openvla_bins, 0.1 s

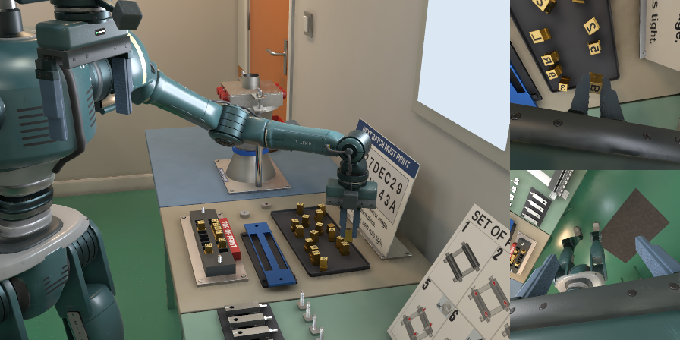R -203 -67 767, 0 93 38, -46 33 -82, 110. L 216 141 1412, 0 93 38, 98 8 -19, 15. Base. Camera 749, 0 -93 -38

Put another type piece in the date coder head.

128 128 128 128 128 128 255 112 127 128 128 164 143 0 128 128 128
